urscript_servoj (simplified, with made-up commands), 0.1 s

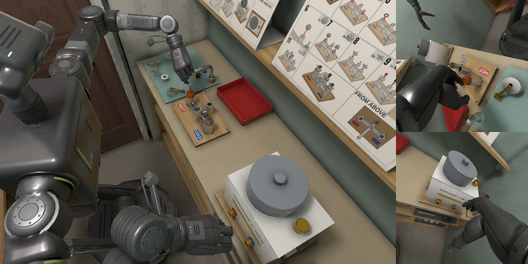R joints 88 82 -58 138 -102 87 -125, 362 -293 237, 0 0 -100, 100 0 0, 96, tips 15 -12 123, 21 106 124, 4 106 125, -13 107 122, -28 104 102. L joints 89 86 -87 102 127 -66 -96, 414 368 131, 35 -6 -94, 11 99 -3, 16, tips 15 -25 124, 15 -69 125, 7 -44 74, -10 -40 66, -21 -39 59. Torso joints 255. Base. Camera 347 -406 834, 8 56 -82, 99 -17 -2
right: servoj([1.5387, 1.4294, -1.0198, 2.4137, -1.7760, 1.5143, -2.1775])
right: rq_move(0)
right: set_thumb([0.015, -0.012, 0.123])
right: set_index([0.021, 0.106, 0.124])
right: set_middle([0.004, 0.106, 0.125])
right: set_ring([-0.013, 0.107, 0.122])
right: set_little([-0.028, 0.104, 0.102])
left: servoj([1.5480, 1.4926, -1.5160, 1.7762, 2.2217, -1.1477, -1.6776])
left: rq_move(212)
left: set_thumb([0.015, -0.025, 0.124])
left: set_index([0.015, -0.069, 0.125])
left: set_middle([0.007, -0.044, 0.074])
left: set_ring([-0.010, -0.040, 0.066])
left: set_little([-0.021, -0.039, 0.059])
set_torso([0.255])
set_base([0.000, 0.000, 0.0000])

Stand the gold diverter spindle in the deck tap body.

right: servoj([1.5388, 1.4288, -1.0199, 2.4138, -1.7769, 1.5150, -2.1772])
left: servoj([1.4707, 1.6140, -1.5605, 1.8302, 2.2800, -0.9995, -1.9246])
left: rq_move(213)
left: set_index([0.015, -0.068, 0.125])
left: set_middle([0.007, -0.044, 0.075])
left: set_ring([-0.010, -0.041, 0.066])
set_base([0.000, 0.000, 0.0003])
